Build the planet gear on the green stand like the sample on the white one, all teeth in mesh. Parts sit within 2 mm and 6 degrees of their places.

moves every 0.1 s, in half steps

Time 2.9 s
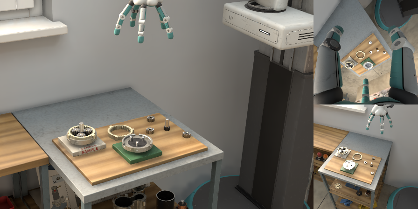C525 R492626657500600500549500413158t500410647i585472647m553573647r447573647l415472647e569506691

R501498502
R503500501t500504500i496501500m498497500r502497500l504501500
R503504501t500507500i493502500m496494500r504494500l507502500
R504512501t500510500i491503500m494492500r506492500l509503500
R504522499t500510500i490503500m494491500r506491500l510503500
R505532496t500509500i490503500m494491500r506491500l510503500
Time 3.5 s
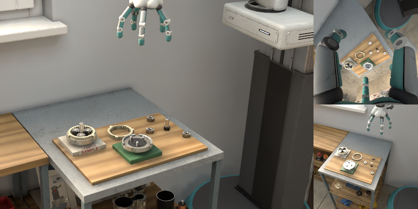C525 R493629656500600500549500413143t500420647i576475647m547564647r453564647l424475647e568506690

R505536496500502500500t500506500i490504500m494491500r506491500l510504500
R505538496t500505500i490504500m493491500r507491500l510504500
R507538495t500505500i490504500m493491500r507491500l510504500
R506540494498502501500t500507500i490503500m493491500r507491500l510503500
R506540494t500508500i489503500m493491500r507491500l511503500
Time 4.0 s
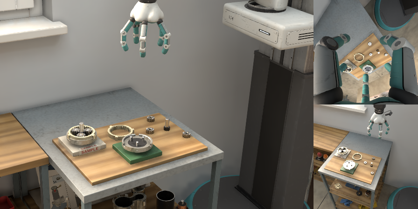C525 R494640654500600500547500412115t500430647i561481647m537551647r463551647l439481647e562509687

R507538495t500508500i489503500m493491500r507491500l511503500
R507538495t500508500i489503500m493491500r507491500l511503500
R504538494500502500500t500509500i489504500m493491500r507491500l511504500
R504538494t500509500i489504500m493490500r507490500l511504500
R504538494t500509500i489504500m493490500r507490500l511504500
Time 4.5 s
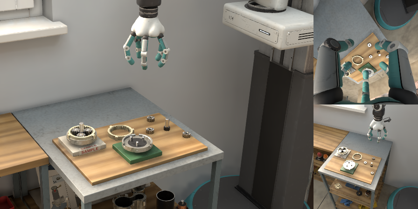C525 R495651652500600500546500411084t500444647i545485647m527538647r473538647l455485647e556513683

R507538495t500510500i488504500m493490500r507490500l512504500
R507538495500502500500t500510500i488504500m493490500r507490500l512504500
R506538494t500511500i488504500m493490500r507490500l512504500
R506538494t500511499i494502499m496495499r504495499l506502499
R504538494t500511499i494502499m496495499r504495499l506502499
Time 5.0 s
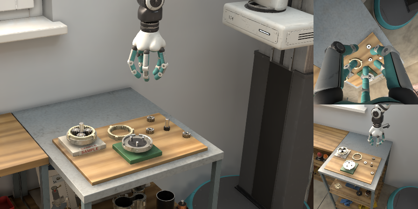C525 R497662650501600500546500411051t500459647i529491647m518524647r482524647l471491647e550518679

R505538496499502503500t500511500i495501500l505501500
R505538496t500511500i496501500m498497500r502497500l504501500
R507538495500502500500t500507497i488504495m493489495r507489495l512504495
R506540494t500501500i499500500m500499500r500499500l501500500
R504540494t500501501
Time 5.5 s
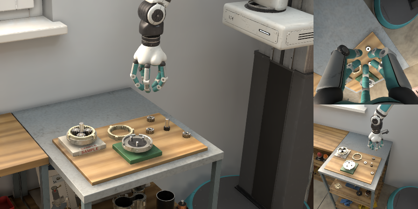C525 R498673648500600500544500410030t500472645i520493644m512517644r488517644l480493644e545524674

R507538495t500505499i495502498m497496498r503496498l505502498
R506538494498502501500t500516493i480507489m488484489r512484489l520507489
R506538494t500501500i502500501m501502501r499502501l498500501
R504538494
R505538496
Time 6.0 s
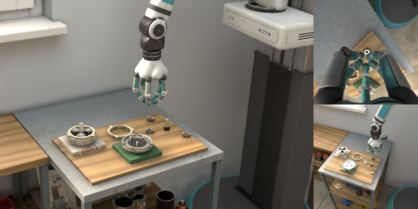C525 R499684646500600500544500410025t500477645i518494644m511516644r489516644l482494644e539531670

R505536496500502500500i507498502l493498502
R505532496
R503524497
R504514499
R503506501
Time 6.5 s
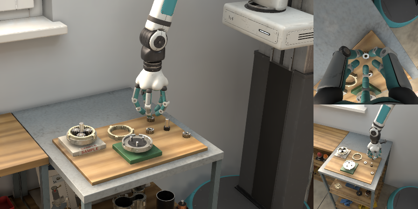C525 R500692644500600500543500410035t500474646i525492646m515521646r485521646l475492646e536536667

hold
hold
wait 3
R501496504
hold
hold
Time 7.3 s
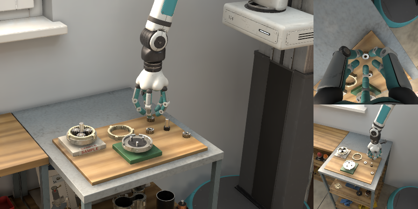C525 R500692645500600500543500410035t500474646i525492646m515521646r485521646l475492646e536536667

hold
R501506502
R500514500
R500520500
R500522500501502502500
R501518502
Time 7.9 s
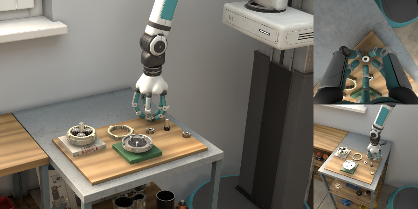C525 R500696644500600500542500409035t500474646i525492646m515521646r485521646l475492646e534540665

R501512502
hold
hold
hold
Rt500503500i497501500m498498500r502498500l503501500
Rt500504500i496501500m497496500r503496500l504501500
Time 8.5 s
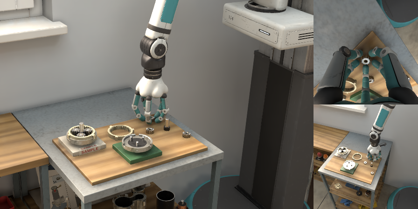C525 R500698644500600501542501409033t500475646i524493646m514520646r486520646l476493646e534541665

Rt500504500i496501500l504501500
Rt500504500i495501500m497496500r503496500l505501500
Rt500504500i495501500m497496500r503496500l505501500
Rt500504500i495501500l505501500
Rt500502499i497501498m498497498r502497498l503501498
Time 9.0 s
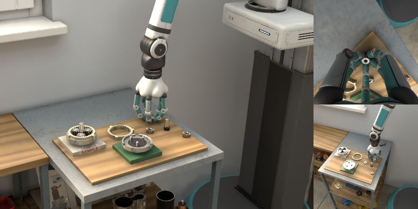C525 R500698644500600501542501409024t500480647i520493647m511516647r489516647l481493647e534541665

Rt500502498i496502497m498497497r502496497l503502497
R501492502
R500478500m499497498r502497498
R497454484497498499500i497501498l503501499
R490428459
